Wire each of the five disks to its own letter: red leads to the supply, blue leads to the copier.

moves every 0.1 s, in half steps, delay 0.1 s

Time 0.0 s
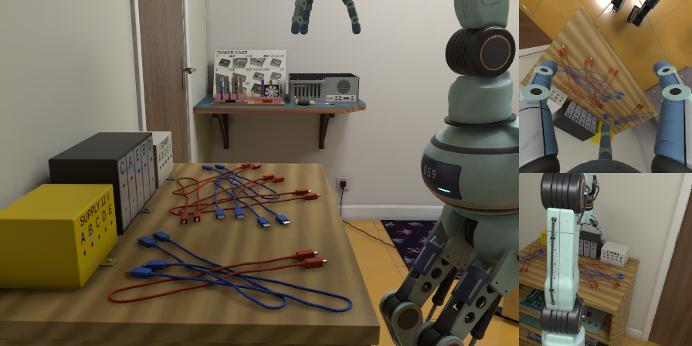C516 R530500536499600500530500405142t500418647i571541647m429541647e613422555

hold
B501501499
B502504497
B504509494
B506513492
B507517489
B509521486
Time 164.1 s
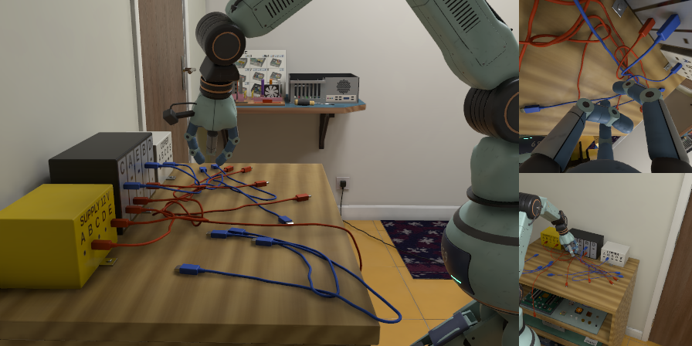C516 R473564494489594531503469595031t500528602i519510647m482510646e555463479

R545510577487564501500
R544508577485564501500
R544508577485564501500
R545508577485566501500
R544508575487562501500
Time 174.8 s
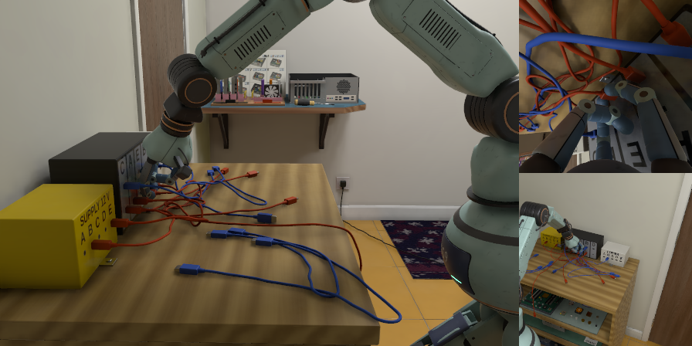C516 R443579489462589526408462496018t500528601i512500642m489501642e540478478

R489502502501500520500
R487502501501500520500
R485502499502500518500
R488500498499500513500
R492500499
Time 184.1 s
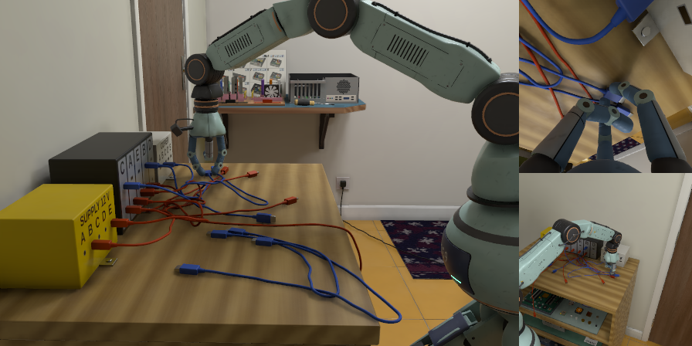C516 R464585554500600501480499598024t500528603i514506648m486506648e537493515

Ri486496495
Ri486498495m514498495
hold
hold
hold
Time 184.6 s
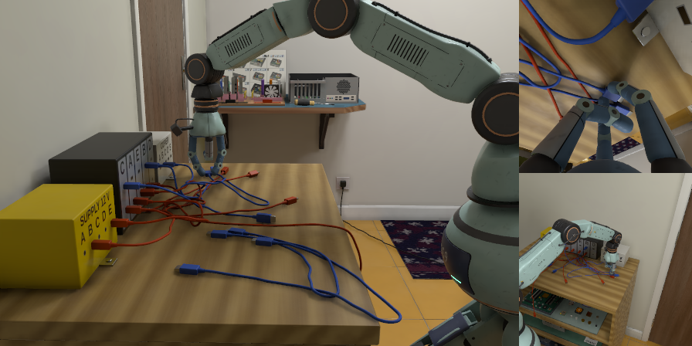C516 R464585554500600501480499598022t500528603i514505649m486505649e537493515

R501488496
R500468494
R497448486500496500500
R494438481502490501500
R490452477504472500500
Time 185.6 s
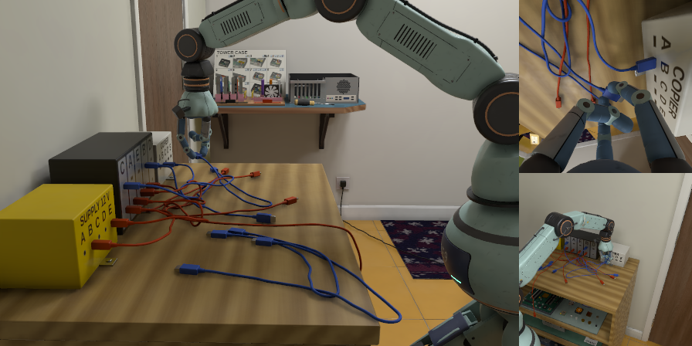C516 R460571543498600508433493574022t500528603i514504649m486505649e538486508

R478500462507434503500
R479504466507436503500
R479508471507444505500
R480514475505456504500
R478522485503476503500
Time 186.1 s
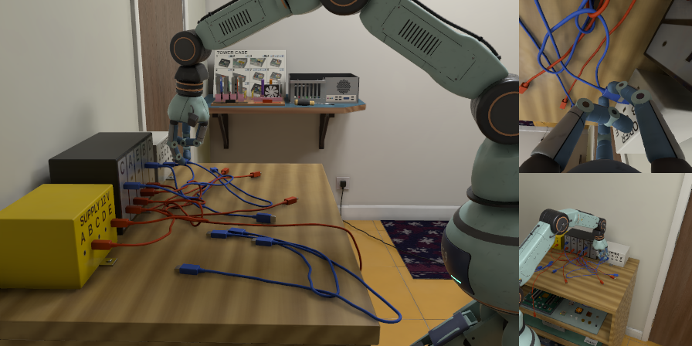C516 R453572534489599512404486524022t500528603i514504649m486505649e539483502

R479528492500492500500
R489520496
hold
hold
hold
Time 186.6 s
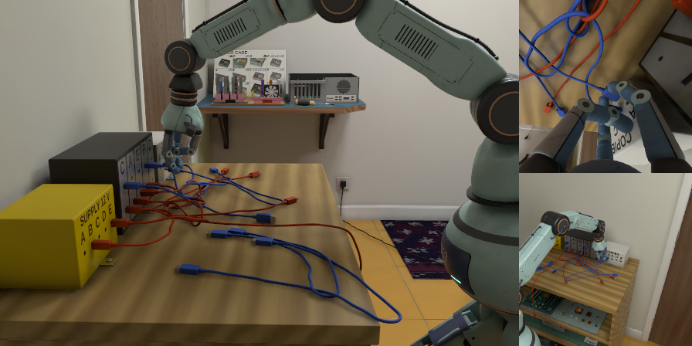C516 R450576532488599511402486517022t500528603i514504649m486505649e536486501

hold
hold
Ri487496493m513496493
Ri486495492m514495492
Ri486496493
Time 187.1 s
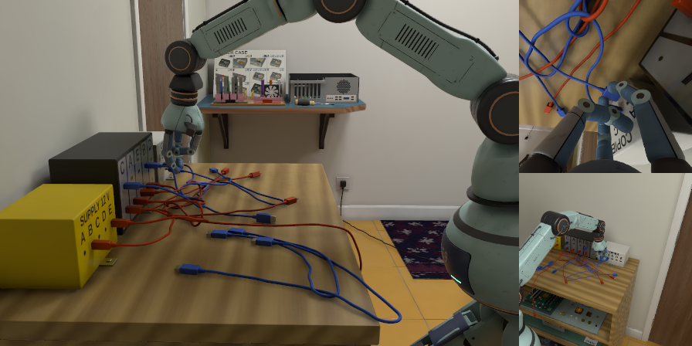C516 R450576532488599511402486517022t500528603i514503649m486503649e536486501

Ri486499494m514498494
hold
Rm514500495
Rt500500499
hold
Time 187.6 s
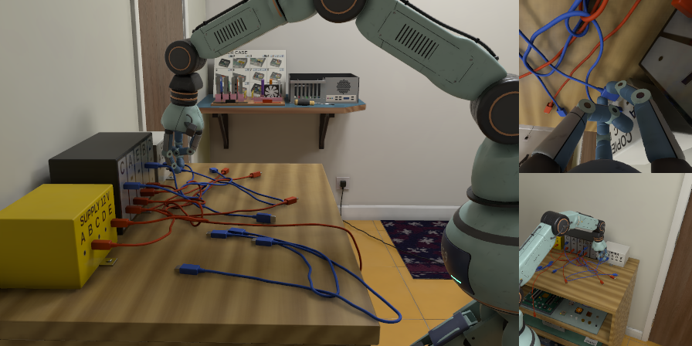C516 R450576532488599511402486517022t500528603i514502648m486502648e536486501

hold
R487500501503502503500
R477500504505504504500
R483502504
R493500502
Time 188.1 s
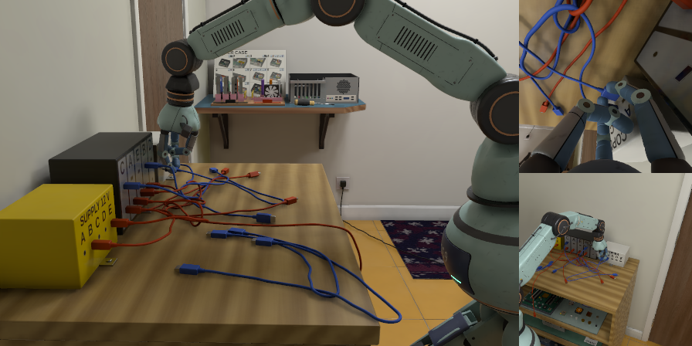C516 R447576532487598513403484519022t500528602i514502648m486503648e535488501

hold
R500500500
hold
hold
hold
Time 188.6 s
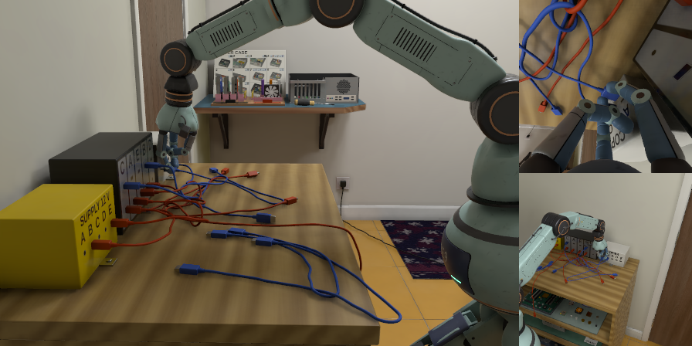C516 R447576532486598513403484519022t500528602i514502648m486503648e535488501

R498500499502502501500
R496500499504504501500
R494500500502502507500
R495498502499500513500
R497498503498500510500
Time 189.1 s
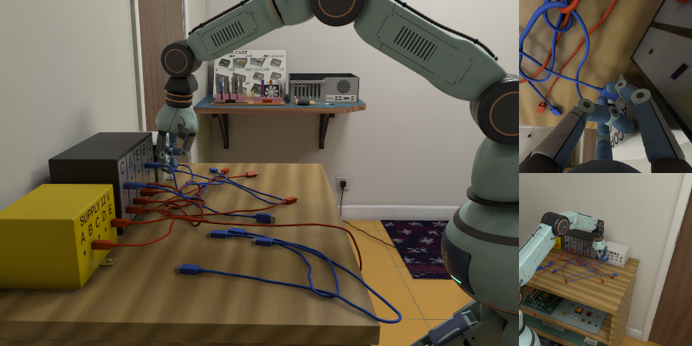C516 R446576532483597515404480520022t500528602i514501648m486502648e535488501

hold
hold
hold
hold
hold
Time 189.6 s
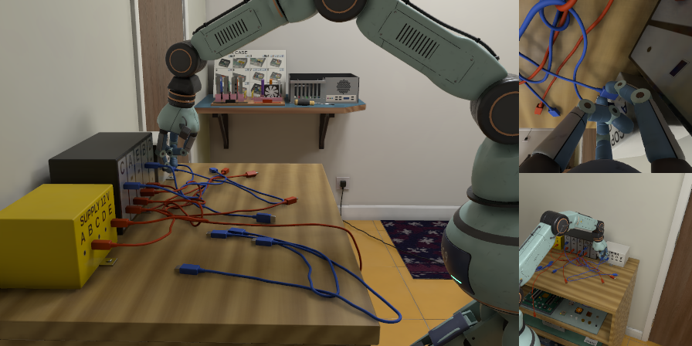C516 R446576533480597514405478520021t500528602i513501647m486502648e536486501

R498498499506500511500
R500498500509500521500
R502496501505500526500
R501500503502500524500
R500500500502500524500
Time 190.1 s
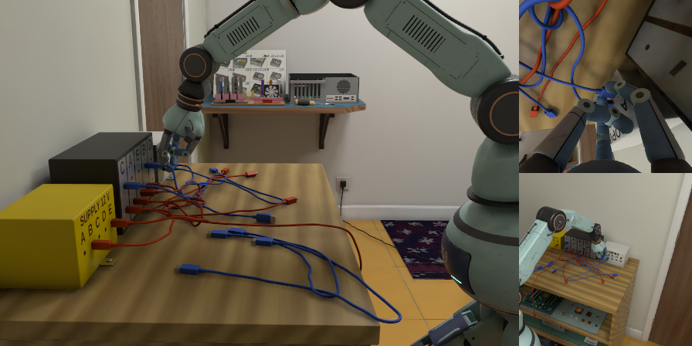C516 R446576533466592518409463519021t500528602i513500647m485502648e540480499

R500502500502500524500
R498500499501500515500
R496498500
R494496500
R496496500
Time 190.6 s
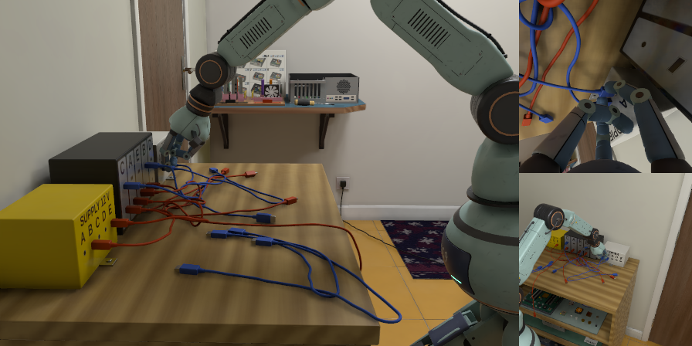C516 R445576533455587519415451519021t500528602i513499647m486502648e544476499

R496500500
R496506500
R496502499
R496494499
R496498500
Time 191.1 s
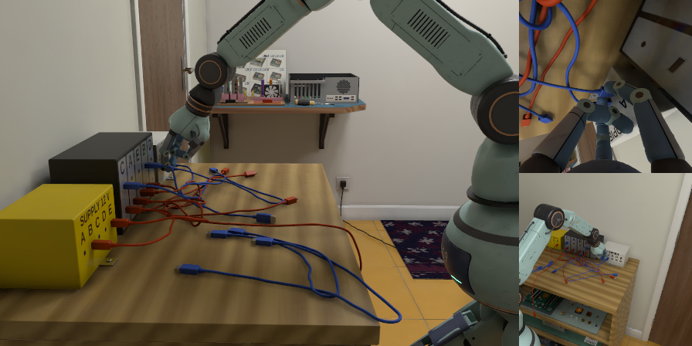C516 R445576533455587519415451519021t500528602i513499647m485502648e544476499

R496506500
R496502499
R496494499
R496498500
R496506500
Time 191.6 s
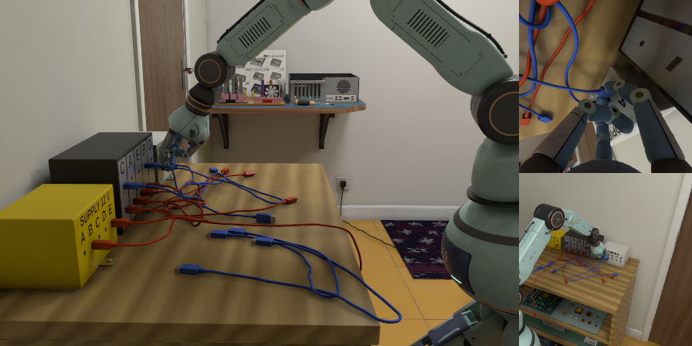C516 R445575533455587519415451519021t500528602i513499647m485501648e544476499

hold
R496500499
hold
hold
hold
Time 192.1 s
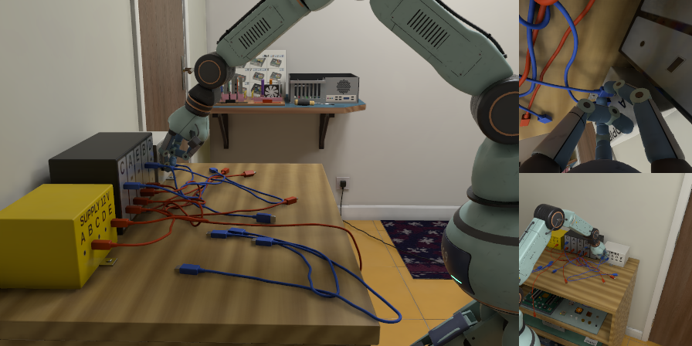C516 R445576533455587519415451519021t500528602i513499646m485501648e543476499

hold
R496496500497500501500
R496492500495498502500
R496500500496498505500
R497508501498500506500
R496502500500500506500
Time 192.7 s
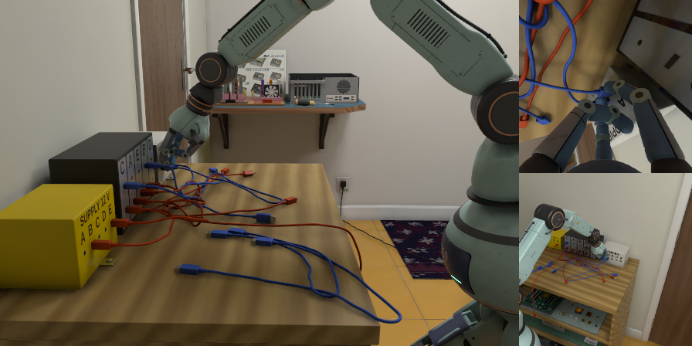C516 R445576533452586516416450520021t500528602i513499646m485501648e544476499

R496494500500500506500
R496500500500500504500
R496506500500500504500
R496502500500500506500
R497496501500500506500
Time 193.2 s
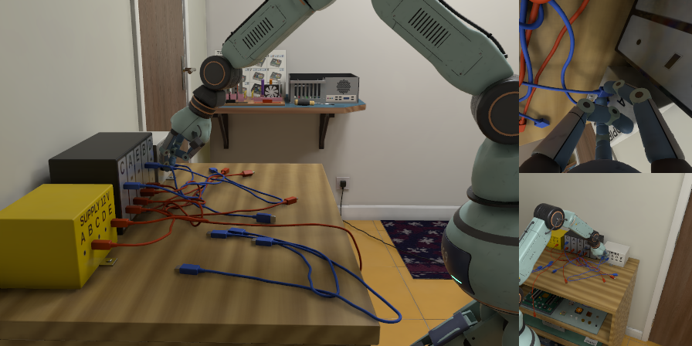C516 R444576533448584517418446520021t500528602i513498646m485501648e544475499

R496500500500500504500
R496506500500500504500
R496502500500500504500
R496496500500500504500
R496500500500500504500
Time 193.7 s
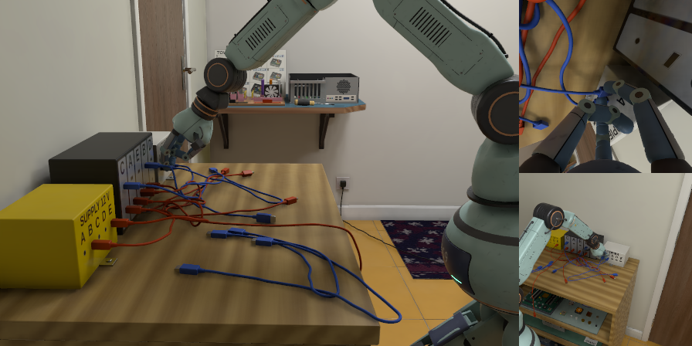C516 R444575533445582517421442520021t500528602i513498646m485501648e545474499

R496506500500500504500
R496504500
R496500500499500502500
hold
hold
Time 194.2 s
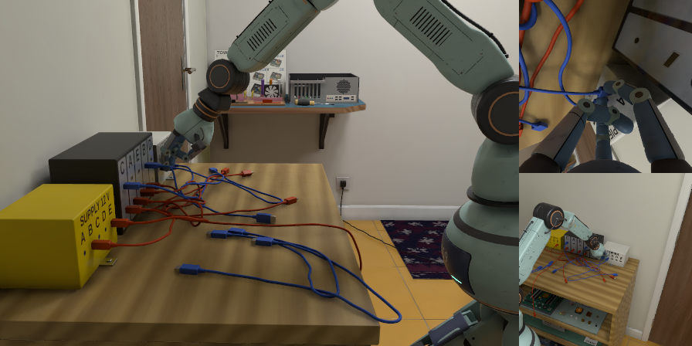C516 R444576533443580517422440520021t500528602i513498646m485501648e545474499

R496498500496500500500
R496494500491500501500
R496500500
R494506500
R494502500
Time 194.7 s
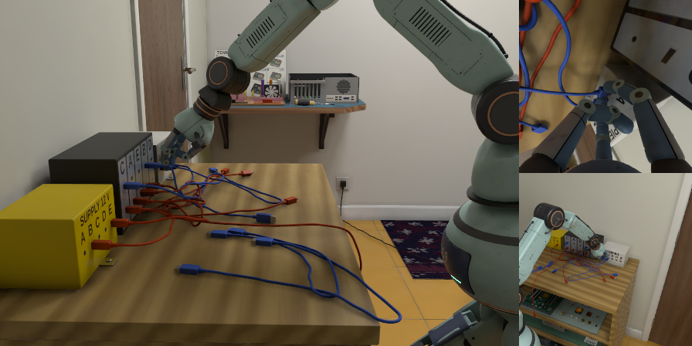C516 R444576533442580514423441522021t500528602i513498646m486501648e546474500

R494496500
R494500500
R494506500
R494504500
hold
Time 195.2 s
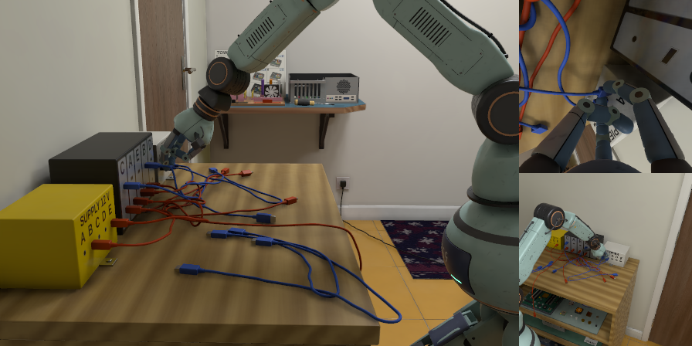C516 R444576533442580514423440522021t500528602i513497646m486501648e545474500

R498502499
R503504497
R505504498
R507504498
R505502498
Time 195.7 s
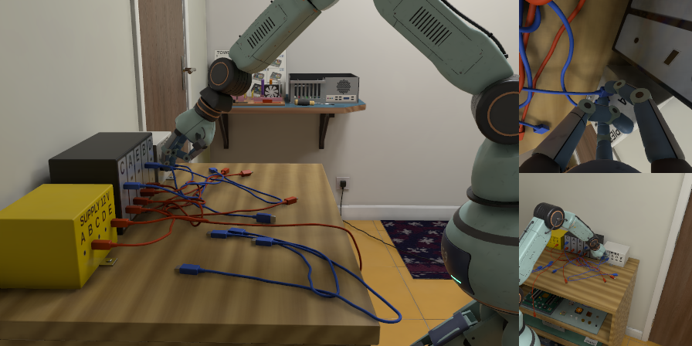C516 R445576533442580514423440522021t500528602i513500647m486504648e546474500

hold
hold
Ri506504500m496502500
Ri508504499m493504500
Rt500500501i508504499m491505500
Ri508504500m490505501
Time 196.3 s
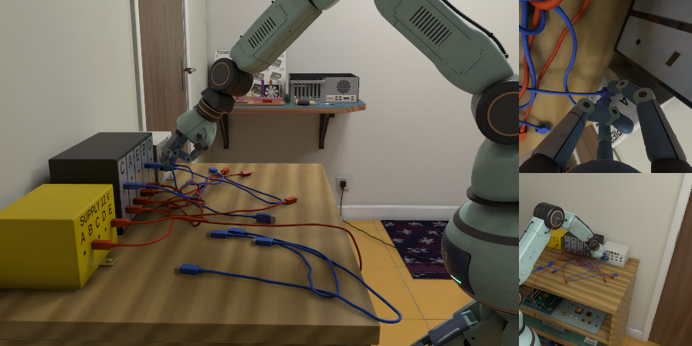C516 R445576533442580514423441522026t500528602i517504647m484507648e546474500

Ri502501501m491504502
Ri499500501m492503504
Ri497499501m498500503
Ri498499500m502497502
Rm503497502
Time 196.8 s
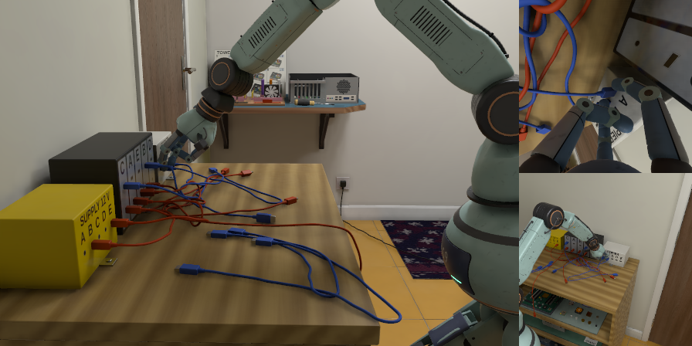C516 R445576533442580514423441522031t500528603i521506648m482508649e546473500

Rm502497501
hold
Rm499500499
R502498501m496502498
R506486500m492505499
R511470500498502499500m492505499
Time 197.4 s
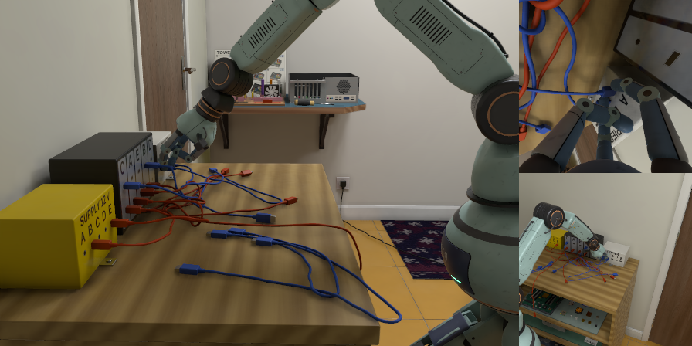C516 R445576533442580514423441522028t500528603i520506648m484506649e546473500

R521468502496514499500m495504500
R528474506493530497500i499502500m501501500
R529484509486542497500i498503500m504500499
R529492513484550496500i498504500
R534498517482558495500i499503499
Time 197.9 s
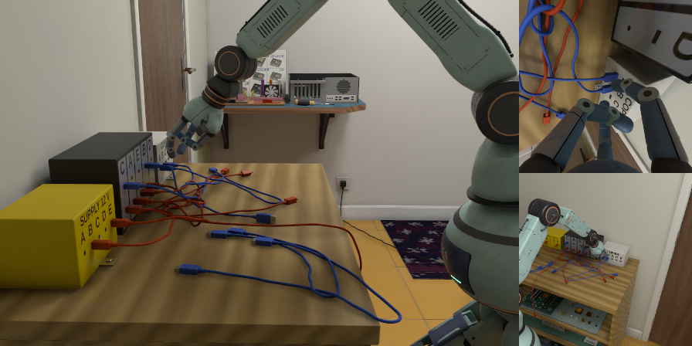C516 R451569534447582520428444541032t500528603i519507648m479510648e551468498

R538500519482564495500m501500499
R540500519481566493500
R539500521479568494500
R539502521481566495500
R541502522481566495500
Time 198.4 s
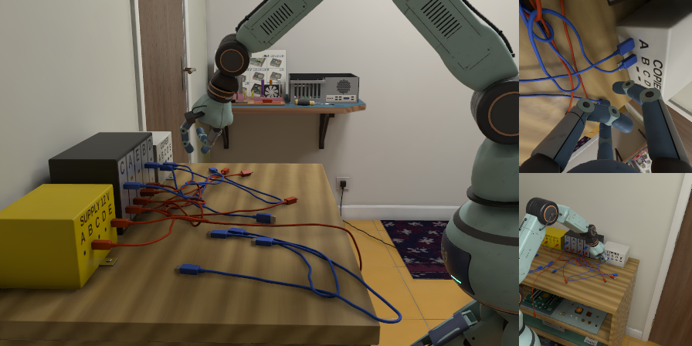C516 R462569540467589531464458583031t500528603i518510647m482510647e552467497

R541502522481566495500
R539502521481566493500
R539502521479566492500
R540502524479566494500
R540502524481566495500
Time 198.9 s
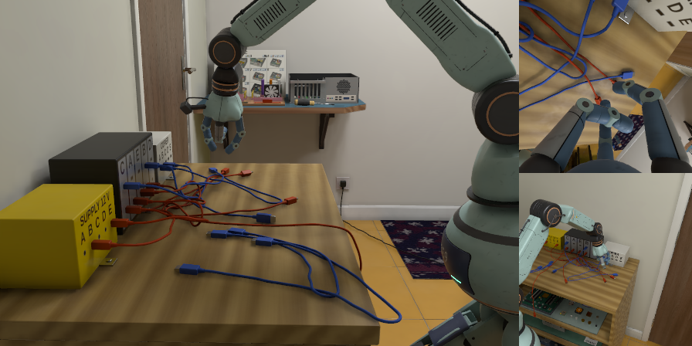C516 R474570546491596526520476595031t500528603i518510647m482510647e551469500

R543502523481566495500
R539502521482560495500
R531500518485550494500
R521500512489534496500
hold
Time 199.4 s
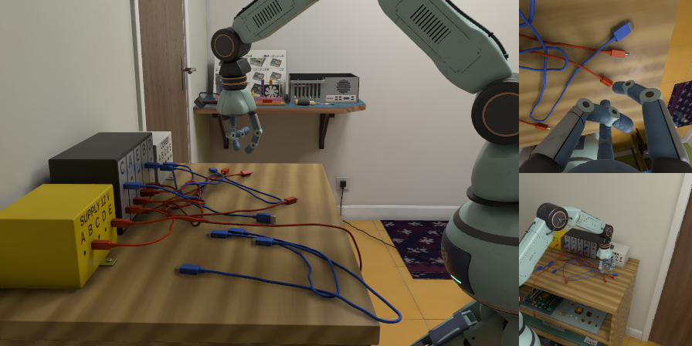C516 R485570551506599510569489572031t500528603i518510647m482510647e550472507

hold
hold
R500504500
R500516500500500500500
R499532497
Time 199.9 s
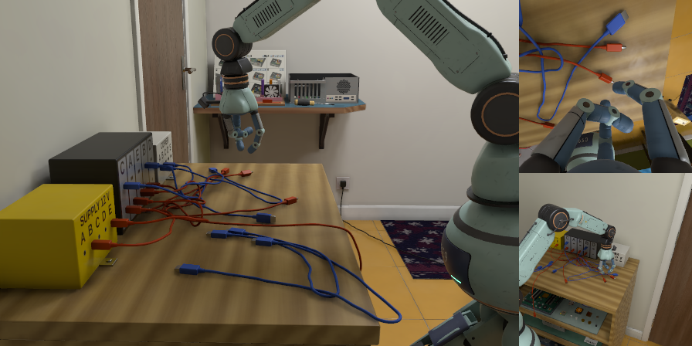C516 R486571552507599507573490567031t500528603i518510647m482510647e550472508

R496550494
R497562492500502500500
R496556494
R497540497500500500500
R501520498
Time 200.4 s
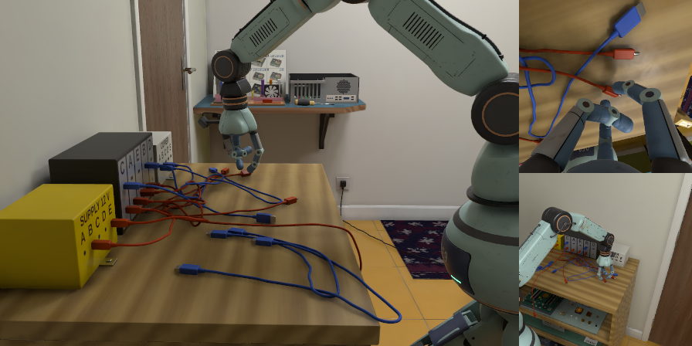C516 R485584551508599507574490567031t500528603i518510647m482510647e546477510

hold
Ri500501500
Rm500501500
Ri499502500
R500498500m500502500
hold
Rm499501500
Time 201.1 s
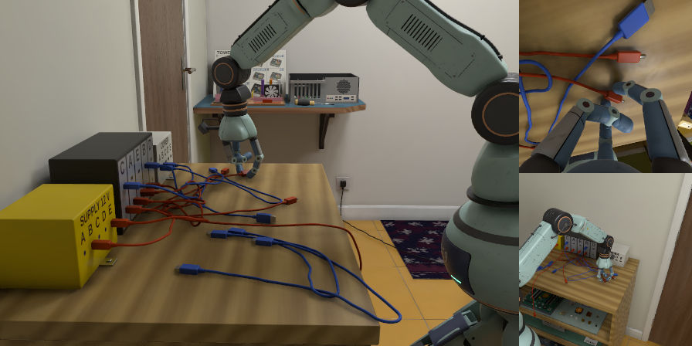C516 R485586550508599507574490567031t500528603i518511646m482511646e545478510

R500498500i500499500m500499500
Ri501499500m500499500
hold
hold
Ri492495501m508495501
Ri483490491m516490491
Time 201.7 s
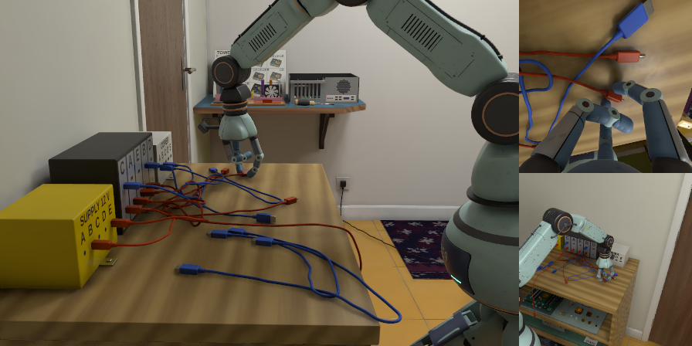C516 R485586550508599507574490567031t500528603i518511646m482511646e545478510

Ri483490491m517490491
Ri483491490m517491490
Ri481495489m518495489
Ri480498490m520498489
Ri480499489m519500489
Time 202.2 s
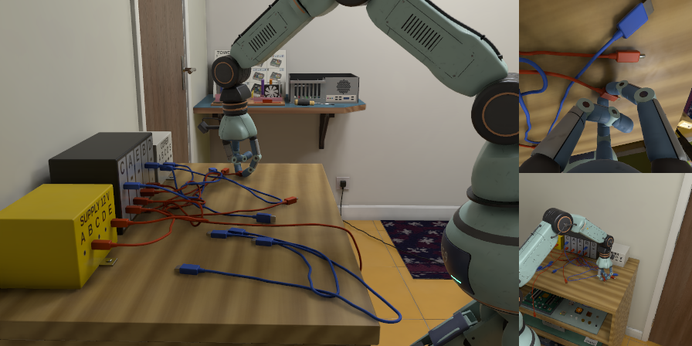C516 R485586550507599507574490567019t500528603i514502645m489501643e545478510

Rt500500499m518500491
Rt500500497i479498488
hold
hold
hold
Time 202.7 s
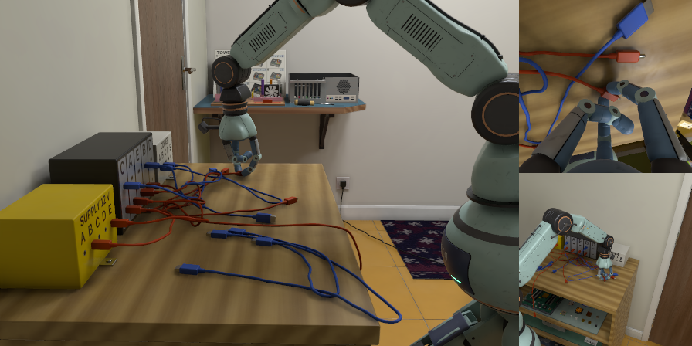C516 R485586550507599507574490567019t500528600i514502645m491502642e545478510

R497484497
R492466493500498500500
R485460488499488502500
R481464482499476504500
R477470476500458506500
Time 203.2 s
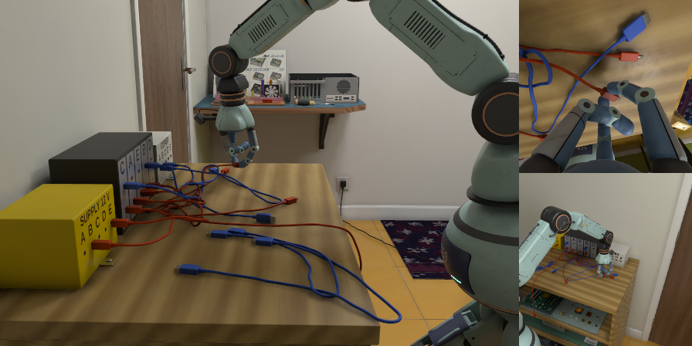C516 R483579548506600507569491571019t500528600i514502645m491502642e546476508

R473476470501440509500
R472484468500432511500
R472486468500432511500
R470486467498434510500
R468488466498432510500
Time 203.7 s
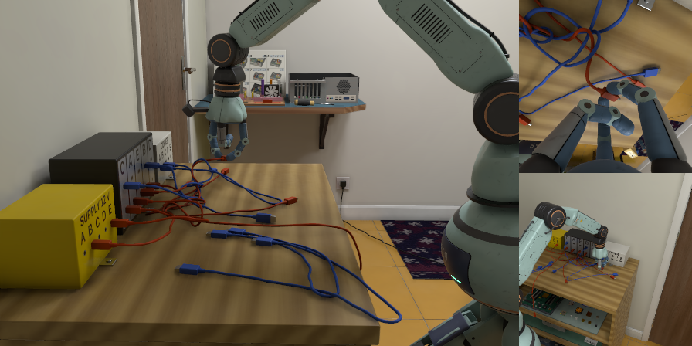C516 R475573540493599507520494598019t500528600i514502645m491502642e549471504

R467488468500432511500
R470486467500432511500
R470486467498432512500
R470488467498432510500
R469488469500432511500
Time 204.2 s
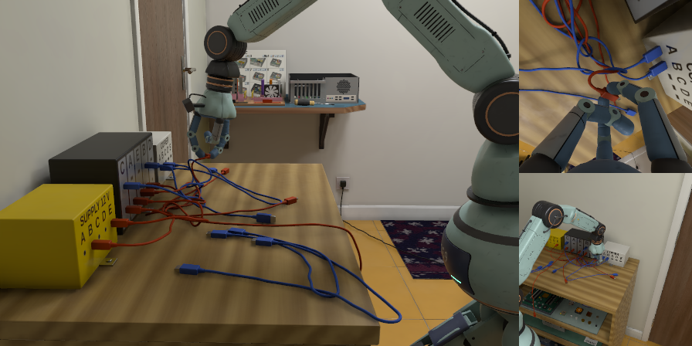C516 R466570530481598498457493590019t500528600i514502645m491502642e550470502

R467488468500432511500
R467488468500432511500
R467488468498430510500
R469488469498432510500
R469490469500432511500
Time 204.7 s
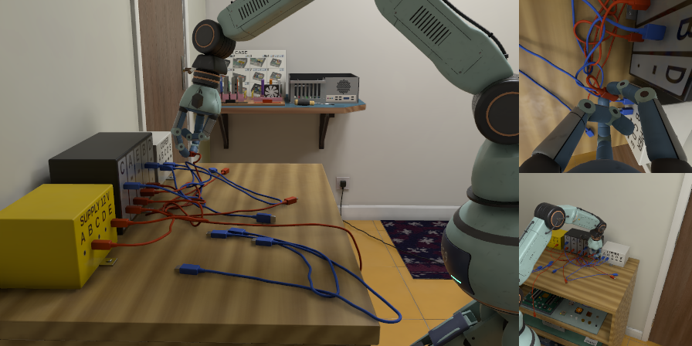C516 R457566521478596484412487545019t500528600i514502645m491502642e547473502

R473498475500436511500
R476508480498444510500
R475536486498466506500
R475560488499488502500
R481560493
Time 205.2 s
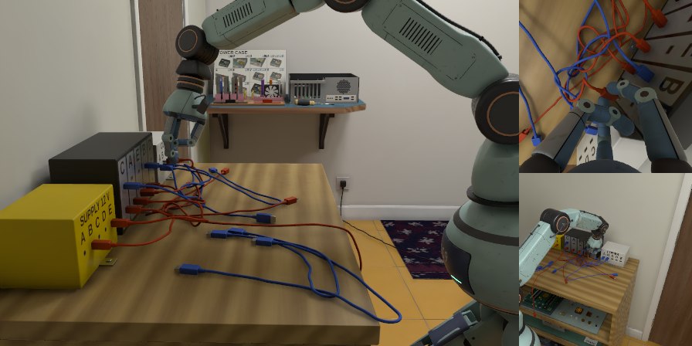C516 R450570515481594474402480501019t500528600i514502645m491502642e540481504

R488544498
R496522500
hold
hold
R500500500
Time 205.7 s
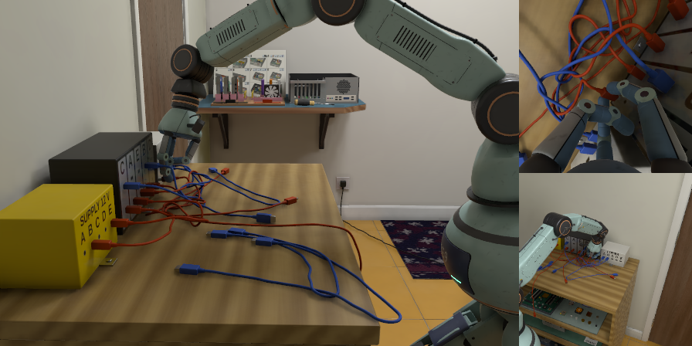C516 R448578514480594474402480501019t500528600i514502645m491502642e536487504

R500500500500498500500
Rt500500502
R496500500502500507500
R491502501501500515500t500500502
R491502501499500513500
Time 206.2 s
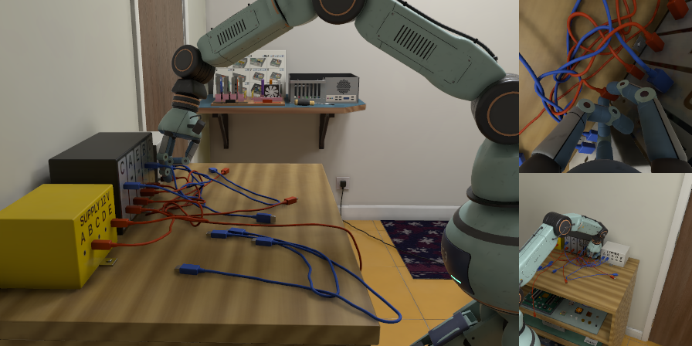C516 R447578514477594474403476500019t500528602i514502645m491502642e537487504

R491500501t500500499
R491500501t500500498
R491500501
R494500500501500503500
R494502500502500507500
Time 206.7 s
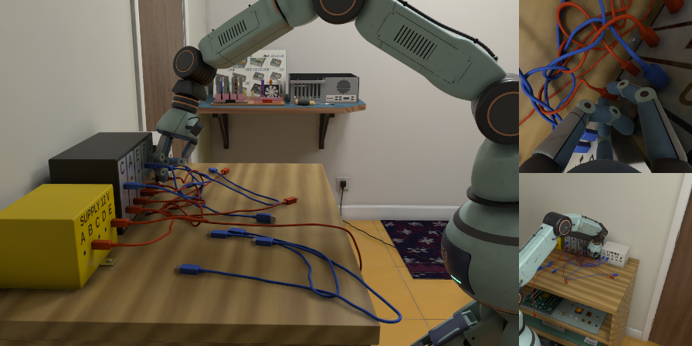C516 R445578515473593474404472500019t500528600i514502645m491502642e537487504

R494502500500500511500
R494500500499500513500
R494500500501500509500
hold
hold
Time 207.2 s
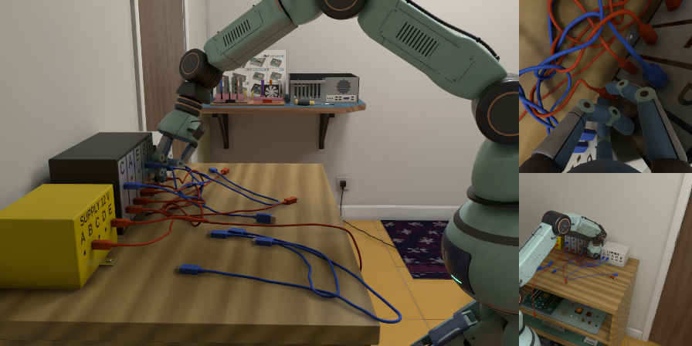C516 R444579515466590474406465500018t500528600i514501644m491500641e538485504

hold
R492500499500500511500
R487502499500500522500
R487502501500500523500
R487500501500502522500
R489500502501502515500
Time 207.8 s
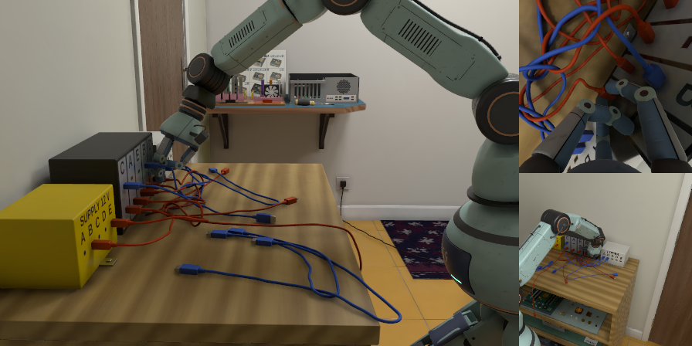C516 R442579515456586474411454500019t500528600i514500644m491498641e540482504

hold
R498500499
R503502499
R507502498
R509502499
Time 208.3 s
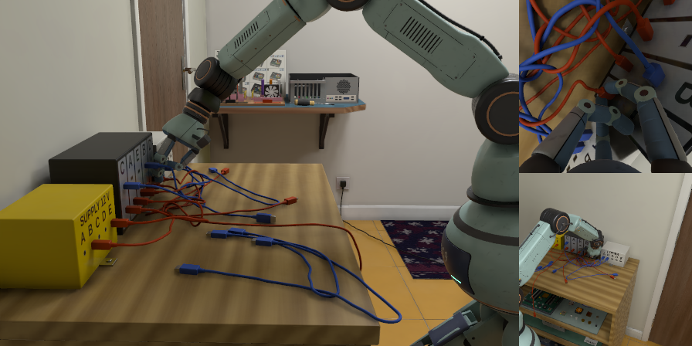C516 R442579515450583475414449500019t500528600i515499643m491498641e541481504

hold
R504500500
hold
hold
R501494496498498471500
